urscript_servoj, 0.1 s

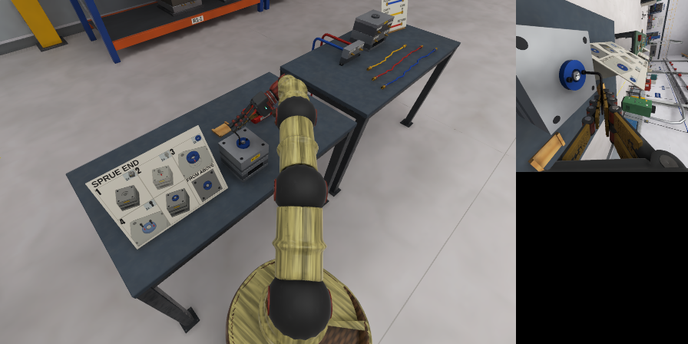R joints 51 62 14 41 51 102 -42, 628 -406 196, 30 83 -46, 11 45 89, 5. Torso joints 244. Camera 28 127 909, 41 -46 -79, -75 -66 0
servoj([0.8937, 1.0766, 0.2426, 0.7136, 0.8876, 1.7747, -0.7248])
rq_move(246)
set_torso([0.244])

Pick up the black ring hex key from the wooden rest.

servoj([0.8952, 1.0682, 0.2503, 0.7227, 0.8922, 1.7637, -0.7353])
rq_move(255)
